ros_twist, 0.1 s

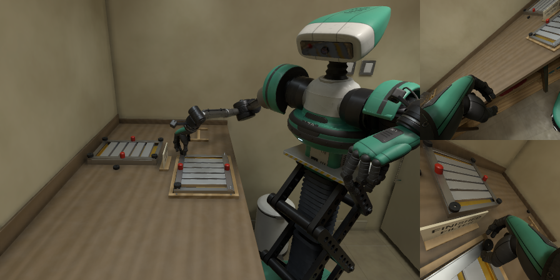R 358 -485 50, 1 1 -100, 8 -100 -1, 38, tips 15 20 125, 24 73 126, 6 73 125, -10 41 64, -22 40 57. L 327 310 284, -1 0 -100, -88 48 1, 16, tips 15 -31 125, 23 -61 126, 7 -62 126, -10 -40 66, -21 -39 59. Base. Camera 844 552 573, -49 -79 -38, -86 52 3

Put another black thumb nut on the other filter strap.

right_twist: {linear: {x: 0.001, y: 0.005, z: 0.019}, angular: {x: 0.00, y: 0.00, z: 0.00}}
right_gripper: {position: 0.039}
right_thumb: {thumb_x: 0.000, thumb_y: 0.000, thumb_z: 0.000}
right_index: {index_x: 0.000, index_y: 0.000, index_z: 0.000}
right_middle: {middle_x: 0.000, middle_y: 0.000, middle_z: 0.000}
right_ring: {ring_x: 0.000, ring_y: 0.000, ring_z: 0.000}
right_little: {little_x: 0.000, little_y: 0.000, little_z: 0.000}
left_twist: {linear: {x: 0.000, y: 0.000, z: 0.000}, angular: {x: 0.00, y: 0.00, z: 0.00}}
left_gripper: {position: 0.016}
left_thumb: {thumb_x: 0.000, thumb_y: 0.000, thumb_z: 0.000}
left_index: {index_x: 0.000, index_y: 0.000, index_z: 0.000}
left_middle: {middle_x: 0.000, middle_y: 0.000, middle_z: 0.000}
left_ring: {ring_x: 0.000, ring_y: 0.000, ring_z: 0.000}
left_little: {little_x: 0.000, little_y: 0.000, little_z: 0.000}
cmd_vel: {linear: {x: 0.000, y: 0.000}, angular: {z: 0.00}}
